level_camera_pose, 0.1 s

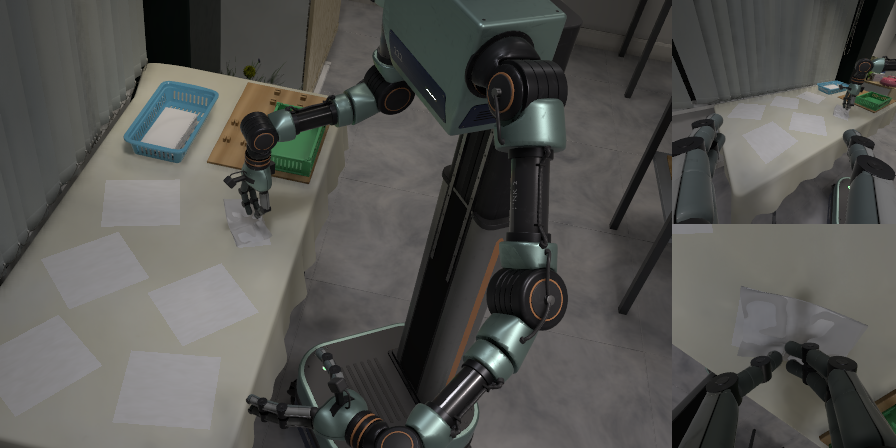R -60 1264 1369, 0 100 0, -59 0 81, 2, tips 0 -10 145, 12 9 147, -12 9 147. L 38 1037 726, -70 23 68, 70 -1 72, 126, tips 0 75 145, 12 -74 147, -12 -74 147. Base. Camera 2064, 7 68 73, 99 -11 0
R485816592500600500441500581002t500500500i500500500m500500500 L509759431430523568570499572126t500500500i500500500m500500500 B500500500

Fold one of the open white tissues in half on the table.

R485819593500600500447500585003t500500501
